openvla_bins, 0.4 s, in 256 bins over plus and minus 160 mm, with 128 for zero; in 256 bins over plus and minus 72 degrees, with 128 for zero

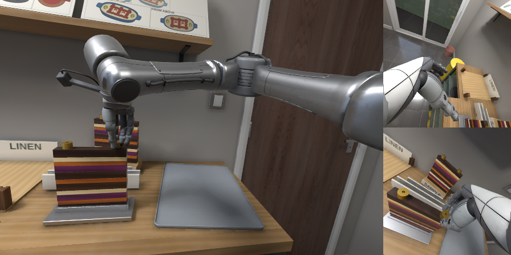R -210 41 506, -9 97 21, -11 -22 97, 17, tips 16 33 134, 25 69 135, 6 64 134, -11 62 131. L -371 -52 155, -18 39 90, 89 -33 31, 104, tips 9 10 133, 25 -112 135, 7 -113 135, -11 -113 131. Base. Camera 386, 9 -97 -21

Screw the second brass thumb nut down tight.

128 128 128 129 117 126 80 127 122 128 128 133 128 129 138 129 128 137 128 128 128 128 128 128 128 255 128 128 128 128 128 128 128 128 128 128 128 128 128 128 128
